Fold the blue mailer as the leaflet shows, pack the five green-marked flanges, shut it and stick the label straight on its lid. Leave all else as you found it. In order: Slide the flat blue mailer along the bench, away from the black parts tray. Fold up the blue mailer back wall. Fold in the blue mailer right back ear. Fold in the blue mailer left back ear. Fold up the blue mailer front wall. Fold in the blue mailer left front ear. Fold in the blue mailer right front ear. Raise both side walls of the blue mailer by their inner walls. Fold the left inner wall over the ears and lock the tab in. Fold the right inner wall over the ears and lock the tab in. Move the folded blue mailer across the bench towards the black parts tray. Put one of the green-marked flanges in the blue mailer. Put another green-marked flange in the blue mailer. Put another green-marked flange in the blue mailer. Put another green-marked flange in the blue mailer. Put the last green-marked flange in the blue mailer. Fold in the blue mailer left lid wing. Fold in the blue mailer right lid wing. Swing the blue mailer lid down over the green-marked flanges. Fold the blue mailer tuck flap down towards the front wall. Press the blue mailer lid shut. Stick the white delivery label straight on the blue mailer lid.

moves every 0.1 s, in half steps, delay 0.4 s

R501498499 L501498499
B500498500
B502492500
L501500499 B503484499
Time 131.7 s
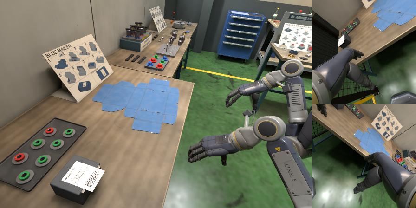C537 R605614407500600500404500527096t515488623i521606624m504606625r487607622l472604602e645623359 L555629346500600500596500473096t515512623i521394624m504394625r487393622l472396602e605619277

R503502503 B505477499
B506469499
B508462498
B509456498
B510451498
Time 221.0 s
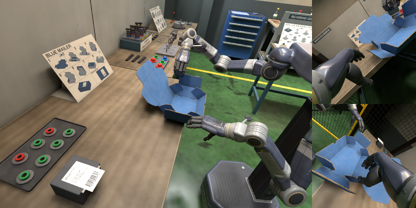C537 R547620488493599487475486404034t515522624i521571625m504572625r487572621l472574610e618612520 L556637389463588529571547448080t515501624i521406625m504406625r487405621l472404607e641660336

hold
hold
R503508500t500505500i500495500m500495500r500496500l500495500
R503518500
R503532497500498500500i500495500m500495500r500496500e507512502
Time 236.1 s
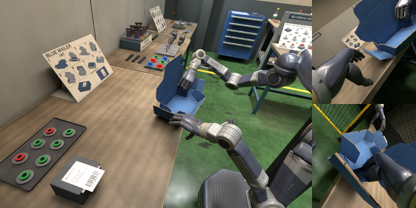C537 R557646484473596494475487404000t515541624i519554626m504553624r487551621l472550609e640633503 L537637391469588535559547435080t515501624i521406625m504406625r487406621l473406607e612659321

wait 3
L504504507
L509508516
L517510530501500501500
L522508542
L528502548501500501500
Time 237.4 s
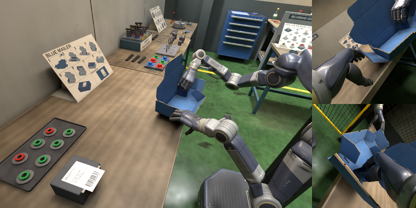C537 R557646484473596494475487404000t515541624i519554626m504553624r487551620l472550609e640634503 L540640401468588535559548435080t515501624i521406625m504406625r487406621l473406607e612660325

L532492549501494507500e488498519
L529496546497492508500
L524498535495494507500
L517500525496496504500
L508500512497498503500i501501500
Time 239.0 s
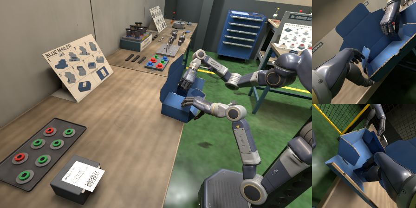C537 R557646484473596494475487404000t515541624i520554626m504552624r488551621l472549608e640634503 L553637424457584532559553439073t514502624i521412625m504416625r487416621l473416610e608660336

L494502505497504503500t501483495i500517498m500514499r500510500l500510500
R500502497 L495502507499504501500t500494498i500511499m500512500r500517500l500517500
L495502507499504501500t499502500m500507500r500517500l500516500
L497504506499504501500t499508502i501501500l500510500
L498508504497504500500
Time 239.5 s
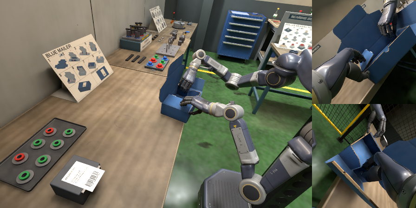C537 R557646484473596494475487404000t515541624i520554626m504552624r488551621l472549608e640634503 L552638426457584533556553436033t516470623i520424625m504420624r487415621l473413609e606659336

L499510501496504498500t499505502i501498501m500499501
L500508500494502497500t500504501i500498501
Lt500504501i500498501
Li500498500m500499500
Lt500503500
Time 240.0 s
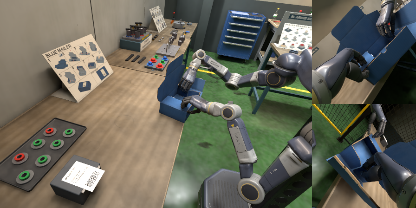C537 R557646484473596494474487404000t515541624i520554626m504552624r488550621l473548608e640634503 L551638428458584533553552433024t516472623i521433624m504432624r487434621l473432609e604658336

Lt500503500i500496500m500496501r500492500l500492500
Lt500510500i500489500m500488501r500489500l500485500
Lm500486501r500489500
Lt500508500m500488500r500492500
Lt500503500m500498500
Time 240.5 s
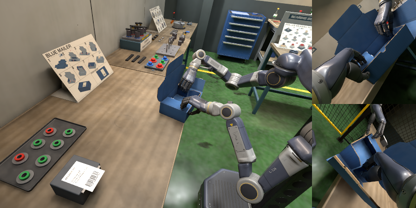C537 R557646484473596494475487404000t515541624i520554626m504552624r488550621l473548608e640634503 L551639428459586531553550431032t515477624i521430625m504430624r487434621l473432609e603657336

Li500499500m500502500
Rt503522490m500497499r499500500l499500500 Lt500502500i500497500m500501500r500496500l500497500
L497496503496510496500t500505500i500492500m500496500r500493500l500494500
L495492507492520491500i500492500
Rt502522490r501498499l499500500 L494492503491526490500
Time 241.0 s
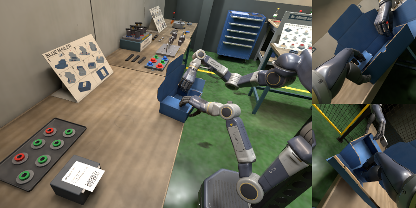C537 R557646484473596494475487404000t515541624i520554626m504552624r488550621l473548608e640634503 L551639428459586531553550431055t515488624i521419625m504416625r487420621l472418609e603658336

L496496496491528490500
Rt501522490i499477488l501502501 L495498491492530491500
L493500490492532491500i501501501
L491502490493534493500i500502501
L492502491496538493500i500503500m500502500
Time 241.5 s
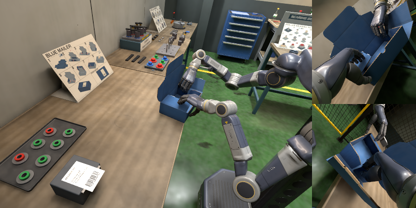C537 R557646484473596494475487404000t515541624i520554626m504552625r488550621l471548608e640634503 L550638429469590531544543421065t515492624i521410625m504414625r487413621l472411609e594651334

L491502490497540494500i500504500
L489504491497542494500
L486504494497542494500i500502500m501503500
L487502495499542496500
L487502498499542496500e467460517
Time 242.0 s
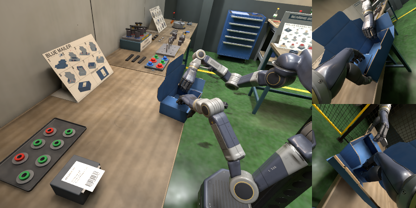C537 R557646484473596494474487404000t515541624i521554626m504552625r488550621l472551609e640634503 L549639428484593533522536409066t515493624i521412626m504412625r487413621l472411609e588645330

L487502501496542496500i500499500
L487504504496538496500i500499500m500502500
L488506505497536497500
L489512502497528500500m500501500
L490518498494518503500
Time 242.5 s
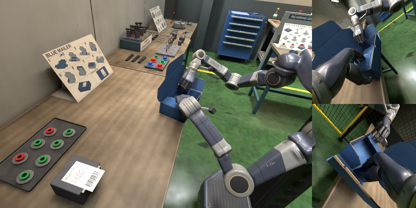C537 R557646484473596494474487404000t515541624i521554626m504552625r488550621l473551609e640634503 L545639426502594534486534407064t515493624i521415625m504413625r487413621l472411609e580637332

L489524497493508501500
L485528498491504502500
L479528501493502504500m499501500
L474528502493502504500
L473526503
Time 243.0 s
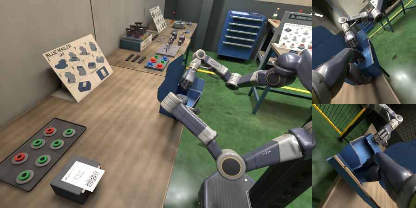C537 R557646484473596494474487404000t515541624i521554626m504552625r488550621l473551609e640634503 L542641427513595529460532414063t515493624i521414625m505415625r487413621l472411609e573627341

L473524503497502503500i500501500
L476520503
L476516503m500502501r500501500
L484512501500500500500
hold
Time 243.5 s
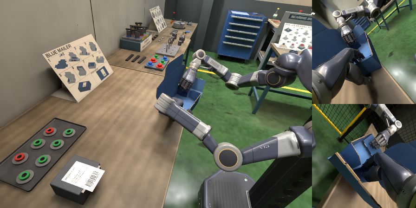C537 R557646484473596494475487404000t515541624i521554626m504552625r488550621l473551609e640634503 L537648428513596524456527414065t515493624i521413625m504413625r487413621l472411609e571623346

L500502497m500503500
hold
L500502497499500501500t500497500i500503500m500502500l500499500
L501502501488502505500t500495500i500505500m500500499
L504502507477506513500i499500500
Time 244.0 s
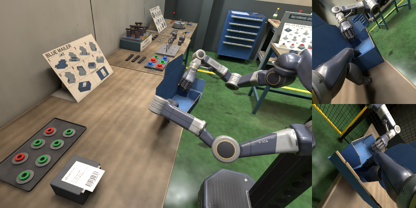C537 R557646484473596494475487404000t515542623i521554626m504553625r488550621l473551609e640634503 L532652429512596523454526415064t515493624i521413625m504413626r487413621l473411609e570620351

L507500513471508516500t500495500i500499500
L507500513471508516500t499496500l500499500
L505498509481506512500t499496500
Lt500496500
L502500496499500501500
L502500496t500497500
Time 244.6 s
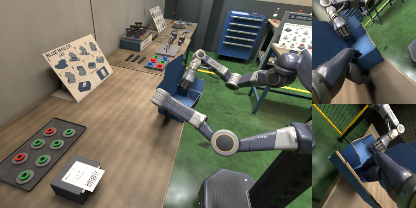C537 R557646484473596494475487404000t515542623i521554626m504553625r488550621l473551609e640634503 L532652430505599509449510414060t516488624i521413625m504413625r487413621l473410609e569615355

Lt500497500
hold
Lt500498500
Lt500498500
Lt500498500
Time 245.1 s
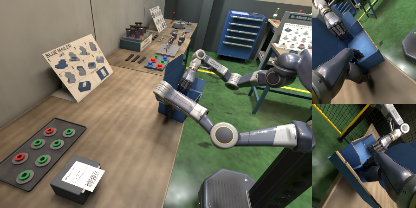C537 R557646484473596494475487404000t515542623i521554626m504553625r488550621l473551609e640634503 L532652431500600500447500415054t515482624i521413625m504413625r487413621l473409609e569612358

Lt500498500
L502500496501500499500t500498500
Lt500498500
L502502496504500499500t500498500
L500502494507500496500
L500502494t500498500
hold
L501500499t499498500
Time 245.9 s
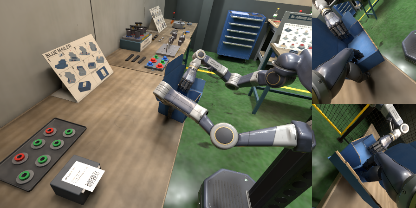C537 R557646484473596494475487404000t515542623i521555626m504553625r488550621l473551609e640634503 L532652431501600501447501415050t515478624i521413625m504413625r487413621l473409609e569613358

hold
Lt500498500
Lt500498500
Lt500498500
Lt500498500
Lt500498500
Lt500498500
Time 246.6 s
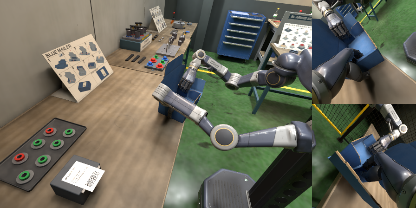C537 R557646484473596494475487404000t515542623i521554626m504553625r488550621l473551609e640634503 L532653431503600504447505415046t515474624i521413625m504413625r487413621l473409609e569614357

L502500496t500498500
Lt500498500
Lt500498500
Lt500498500
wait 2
Lt500503500l500501500
Lt500496498i500505500m500502500r500501500
Lt501485495i500510500m500505500r500503500l500502501
L502500496501500499500t503475490i499516499m500508499r500504500l500503501
L500500494504500499500t503476490i499516499m500508499r500504500
L500498494506500497500t502479490i499514498m500507499r500504500l500501500
L499496493507500496500t501481492i500514498r500504500
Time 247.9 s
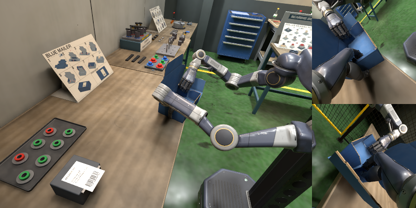C537 R557646484473596494475487404000t515542623i521554626m504553625r488550621l473551609e640634503 L532653431503600504447505415041t515469624i521413625m504413625r487414621l473410609e569614357

L496496490507500496500i500515498r500504500
L498498491506500497500m500506499r500504500l500501500
Rt501521491i498478489m501496498r500498499l500499499 L499500493i500517497m500508499r500504500
L500500494501500499500r500505499
hold
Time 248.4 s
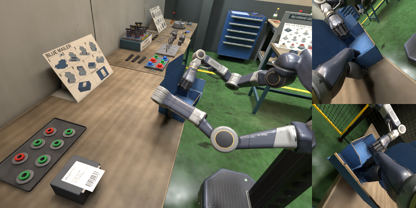C537 R557646484473596494474487404000t515542623i521554626m504552625r488550621l473551609e640634503 L532653430505600507447509415023t516458621i521420625m504419624r487419621l473413610e569615356

hold
Lt501485494i499515498m500506499r500504500
hold
Li499514497
Lt501483493i500514497m500506499r500503500
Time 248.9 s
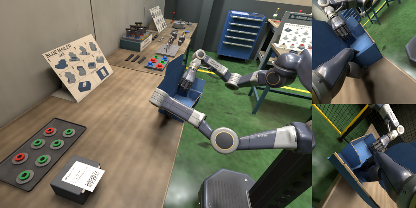C537 R557646484473596494474487404000t516541624i522554626m505552624r488550620l473549608e640634503 L531653429507599510447512416016t516454620i521423625m504423624r487423621l473414610e569615355

Li500514497r500503500
Lt501483492r500503500l500501500
Lt501483492i499514497m501505499r500503499
L501496499m501505499r500503499
L500496497l500501500
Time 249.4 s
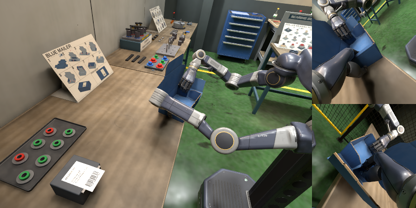C537 R557646484473596494474487404000t516541624i522554626m505552624r488550620l473549608e640634503 L531653429507599510447512416012t516453621i521426625m504426624r487426621l473414610e569615355

L500498494t501483492m500504499
L498498491i500512497r500502500l500502500
L498498491m500504499
Li500513497l500503500
Lt500485493m500505499
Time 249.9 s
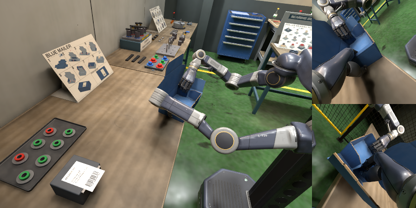C537 R557646484473596494474487404000t516541624i522554626m505552624r488550620l473549608e640634503 L531653428506599510447512416007t516451621i521430625m505429624r487429621l473414609e569615355

Lt500485493r500502500l501503500
Ll501503500
Lt500483492i500514496m500505498r500503500
Ll500503500
hold
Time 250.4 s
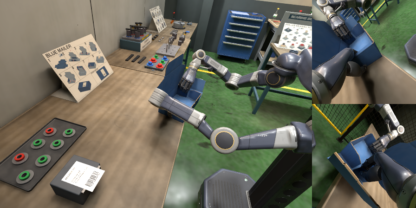C537 R557646484473596494475486404000t516541624i522554626m505552624r488550620l473549608e640634503 L530653428506599510447511416004t516450621i521431625m504430624r487430621l473417609e569615355

Li499514496m500506499r501504499
L500498497500498500500
L503498500499498501500t500482491m500506498l500502500e496492498
L507496507497498503500
L512496513496500504500
L514498515494500503500l500503500
Rt498523490i497477489 L511498515496500501500
L508496509499500501500
Lt501480490l500503500
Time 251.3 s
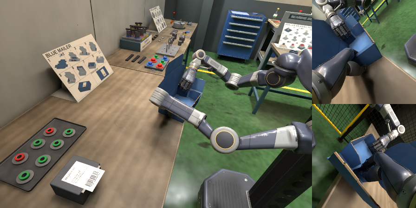C537 R557646484473596494474487404000t516541624i522554626m505552624r488550620l473549608e640634503 L530653428505600508447509415004t515451622i521432625m504431624r488431621l473421609e568614355

Ri499475487m500498499
hold
Lt501482492i500512497m500504499l500502500
L504500504505500506500t500486494i500510497m500503499r500502500
L504500504514500515500t500489495i500508498m500502499
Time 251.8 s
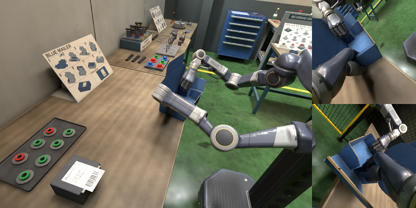C537 R557646484473596494474487404000t516541624i520555626m505551624r488548620l473549608e640634503 L532652430503600504447505415004t515451622i521432625m504432624r488432621l473425609e568613356

L507500505520500525500t499490495i500507498l500501500
L508500506524500529500t499490496i500506499m500501500
L508500506527500532500i500504499
L507502507528502534500t500489495i500503499m500499500l500501500
L505508506530504532500t501487495i500502499m500501500
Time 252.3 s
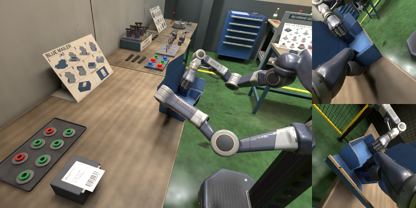C537 R557646484473596494474487404000t516541624i520555626m505551624r488548620l473549608e640634503 L532653431492599512447506416005t515453623i521433625m504432624r488432621l473428609e569619350

L504514504531506528500t501488495m500501500
L506514503526504522500m500501500
L506518503518504516500t499490496i500501500l500501500e523532484
L506516503509506510500
L506514500t499485494i499502500m500499500
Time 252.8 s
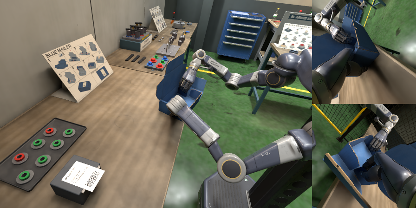C537 R557646484473596494474487404000t516541624i520555626m505551624r488548620l473549608e640634503 L531653432467588534444511418006t515454624i521434624m504432624r488432621l473429609e575631340

L506508500
L506502500
Rt497523490m499500500 L507500502i500502499r500501500
hold
hold
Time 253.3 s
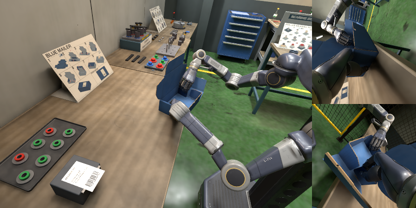C537 R557646484473596494474487404000t516541624i520555626m505551624r488548620l473549608e640634503 L531652433461582543442514420007t518456624i521435624m504432624r488433621l473430609e579636336

Rt498519492i499480491m501496498 L504502502504502504500r500502500
Rt499508497i500491497m500498499
Rt499500500i499500500m500501500 Lt498486494
Rt498499500i497502500m500504501r500502500l500502500
Rt499498500i499503500m500505501r500504500l500504500 Lr500502499
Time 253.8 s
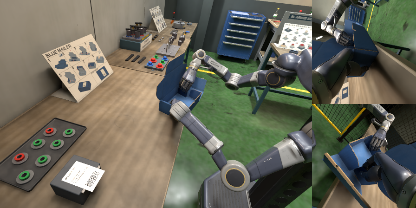C537 R557646484473596494474487404000t517540624i522555626m504550624r488548620l473549608e640634503 L531652433460581543441514420007t518455624i521435624m504432624r488433621l473430609e579637336

Rt499497499i499504499m500505500r500505500l499505500
Rt498490500i499509499m500511501r500510501l499515501 L506502500
Rt498478500i500518499m500514501r500520502l499520501 Lt498487494
Rt498473499i501521499m500523501r500523502l499524501
Rt499479500i501519500m500518501r500524501l500520501
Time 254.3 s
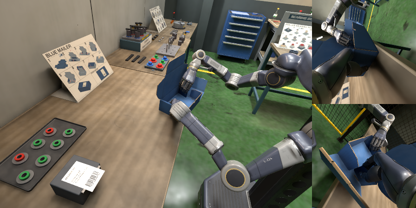C537 R557646484474596494475487404005t517537624i520559626m504554624r488552620l473553608e640634503 L531652433460581544441514421007t518455624i521434624m504432624r488433622l473430609e579637336

Rm500515500l500515500 Lt499487495
Rm500509500r499510500l502508499
Rt500499500l501504499
hold
R501498499
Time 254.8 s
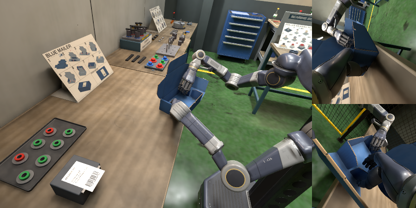C537 R557646484474596494475487404060t515508624i521585626m504581626r488582622l471585610e640634503 L531652433460580544441514421006t517454624i521434624m504432624r488432622l473430609e579637335

R501496499
R503490497
R506472497 Lt499488495
R510450499 Ll499501500
R520434506496502498500 L501504499
R529426517490508498500
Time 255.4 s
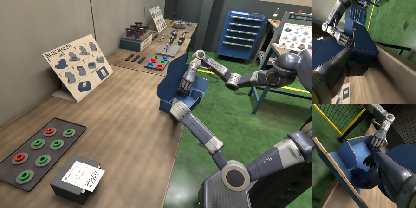C537 R557646484474596494475487404064t515507624i521586626m504586625r487586622l472589609e640634503 L531652433460580544440514421006t517454624i521434624m504432624r488432622l473429609e579637335

R542436537480516496500e522482518
R554450556472522493500e538492517 Ll500502500
R561462569466524493500e549498515
R562470573465526494500e559496517
R564486575463524499500e559506508
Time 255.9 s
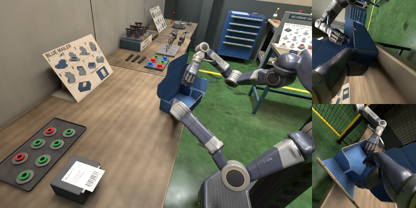C537 R561632486474596491472484405064t515507624i521586626m504586625r487586622l472589609e640629506 L531652433460580544440514421006t517454624i521434624m504432624r488432622l472429609e579637336

R562504573464520506500e551522494
R553530563468516513500 Lt500488495
R541554547475512515500
R523572528484506509500
R511578512491502505500
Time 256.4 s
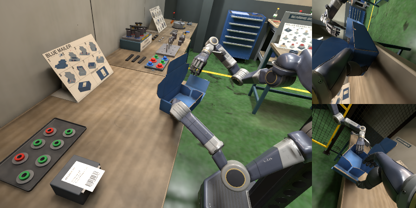C537 R578623506472589464450455426064t515507624i521586626m504586625r487587622l472589609e657630509 L531652433460580544440514421006t517454624i521434624m504432624r488432622l472430609e579637336

R503566500
R502546496
R500522497
R500506497
hold
